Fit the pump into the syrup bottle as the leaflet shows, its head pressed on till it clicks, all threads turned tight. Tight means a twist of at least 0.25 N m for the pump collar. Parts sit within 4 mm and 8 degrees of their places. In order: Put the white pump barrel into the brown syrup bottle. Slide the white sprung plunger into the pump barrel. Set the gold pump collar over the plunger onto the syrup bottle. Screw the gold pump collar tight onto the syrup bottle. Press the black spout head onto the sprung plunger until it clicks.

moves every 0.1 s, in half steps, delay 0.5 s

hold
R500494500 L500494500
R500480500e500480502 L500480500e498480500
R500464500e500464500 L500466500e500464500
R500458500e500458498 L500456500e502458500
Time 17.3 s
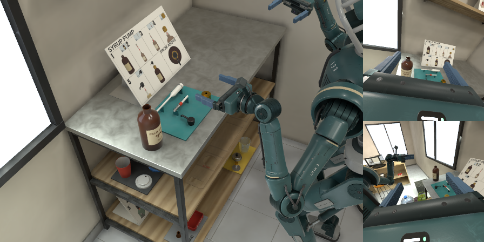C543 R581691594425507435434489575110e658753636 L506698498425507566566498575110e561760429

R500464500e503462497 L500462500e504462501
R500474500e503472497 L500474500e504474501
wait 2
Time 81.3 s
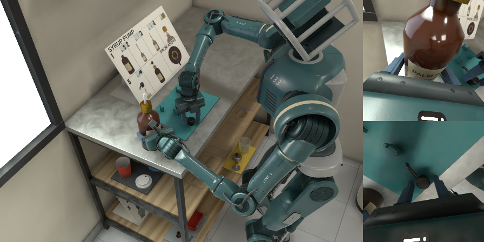C543 R488783547500600500593500538050e519705611 L448768525455534582588500548085e531766436

R500500500500498500460
R500500500500498500460
R500500500500500500460
R500500500500500500463
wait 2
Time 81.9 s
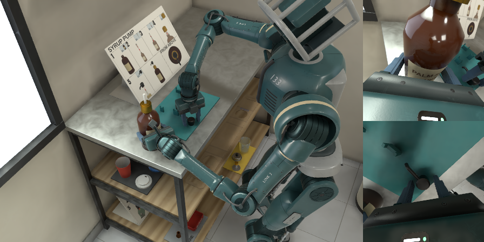C543 R488783547500600500593500538046e519706611 L448768525455534582588500548085e531766436

R500486500
R498462500500496500500
R493434496500478500500
R486414490500454500500e497452495
R479408487500436500500
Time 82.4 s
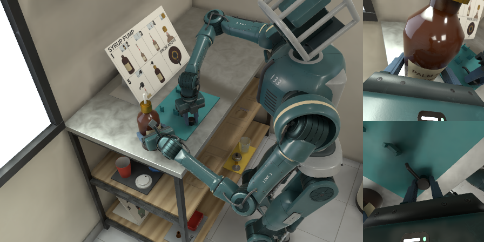C543 R488783547500600500592500538031e519706611 L448768525455534582588500548085e531766436

R475416486500424500500
R473424485499416498500
R471430485500414498500
R471430483500414500500
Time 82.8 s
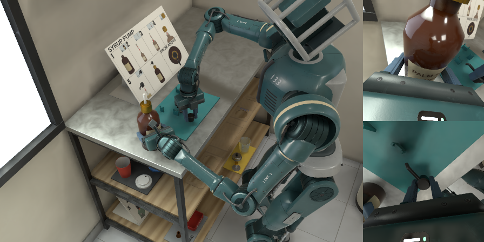C543 R487773546500600500587500548031e519699612 L448768526455534582588500548085e531766436

R473432483500414500500
R471430483498414500500e488468474
R471432483498414500500
R471434483500414500500
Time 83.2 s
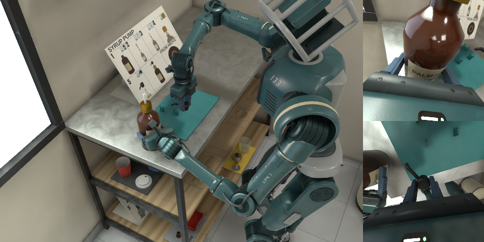C543 R482755543501600500547500588031e517692608 L448768525455534582588500548085e531767436

R469438482500414500500
R467438482500414500500
R465442481500414500500
R464448479500414500500
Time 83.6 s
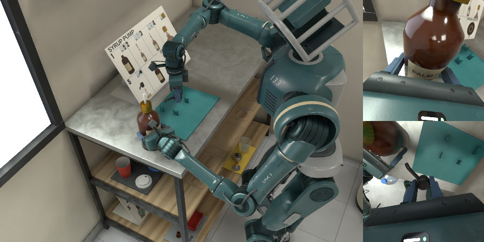C543 R476740539501600500485500599031e515686603 L448768526455534582588500548085e531766436

R463452476498414500500
R461458476498414501500
R457464475500412502500
R453474472500412500500
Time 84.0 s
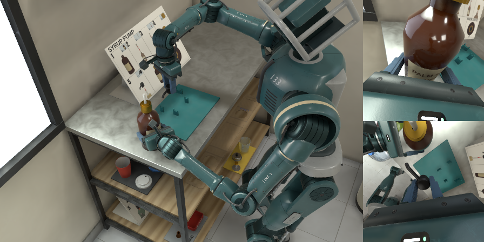C543 R470726535501600500429500570031e511682595 L448768526455534582588500548085e531766436

R448484469500414500500
R451492472500424502500
R461500476500442502500
R473504485500462500500
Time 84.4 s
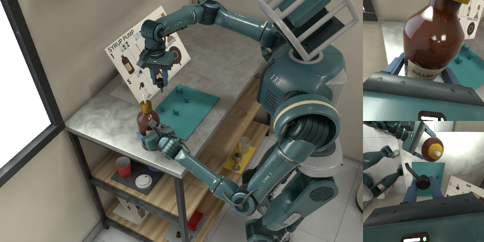C543 R461716530500600500401500514031e508680584 L448768526455534582588500548085e531766436

R485504492500480500500
R495502497500492502500
hold
hold
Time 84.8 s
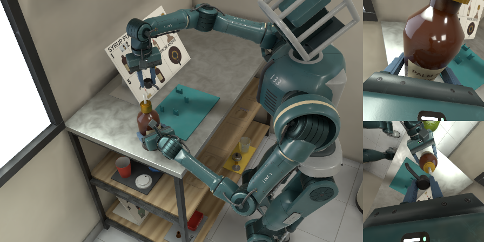C543 R451713524500600500410500457031e505679570 L448768526455534582588500548085e531766436

hold
hold
hold
R500502502
